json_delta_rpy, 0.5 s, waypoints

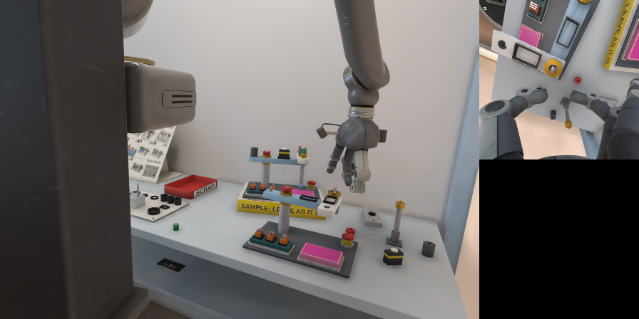R 445 -406 164, 1 1 -100, 99 14 1, 38, tips 0 -32 158, 30 125 157, 0 30 160, -30 122 159. Base. Camera -338 -290 385, 95 22 -21, 23 -97 4

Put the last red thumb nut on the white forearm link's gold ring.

{"arm": {"position": {"x": 51.6, "y": -14.3, "z": -58.6}, "rotation": {"roll": -0.3, "pitch": -0.6, "yaw": 41.5}, "thumb": {"thumb_x": 0.0, "thumb_y": 0.0, "thumb_z": -0.2}, "index": {"index_x": 0.0, "index_y": 0.3, "index_z": -0.5}, "middle": {"middle_x": 0.0, "middle_y": 0.2, "middle_z": 0.1}, "ring": {"ring_x": 0.0, "ring_y": 3.9, "ring_z": -3.9}}, "base": {"forward": -0.2, "left": 0.0, "turn_left": 0.0}}
